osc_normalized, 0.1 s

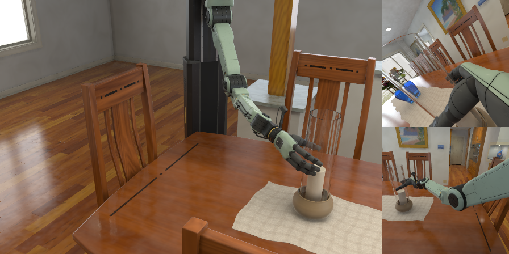R 941 78 248, 51 80 -31, 84 -54 0, 115, tips 19 -17 146, 27 126 148, 5 127 149, -17 128 144. Camera 2041 -720 924, -88 25 -40, 28 96 -1

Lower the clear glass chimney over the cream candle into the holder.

[0.000, 0.000, 0.000, 0.000, 0.000, 0.000, -1.00, 0.002, 0.013, 0.004, 0.000, 0.000, 0.000, 0.000, 0.000, 0.000, 0.000, 0.000, 0.000]
